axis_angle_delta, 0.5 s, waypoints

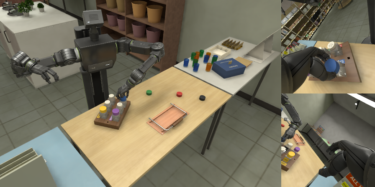R 400 -364 353, 38 32 -87, 67 55 50, 55, tips 12 6 104, 20 73 105, 5 73 105, -8 34 55, -18 33 50. L 434 37 108, 0 1 -100, 28 96 1, 37, tips 13 -15 105, 20 -65 105, 4 -64 105, -8 -36 47, -18 -35 43. Base. Camera 1409 -392 970, -68 40 -61, 49 87 2

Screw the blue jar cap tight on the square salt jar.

right position: 0.0 0.0 0.0; gripper: 5.4; thumb: 0.0 0.0 0.0; index: 0.0 0.0 0.0; middle: 0.0 0.1 0.0; ring: 0.0 0.0 -0.1; little: 0.0 0.0 0.0
left position: -0.2 -0.1 0.0; rotation: -0.01 0.01 -1.00 31.1; gripper: 2.2; thumb: 0.0 -1.7 -0.3; index: -0.1 0.9 -0.2; middle: 0.1 0.9 -0.2; ring: 0.0 0.1 0.0; little: 0.0 0.0 0.0
base: 0.0 0.0 0.0
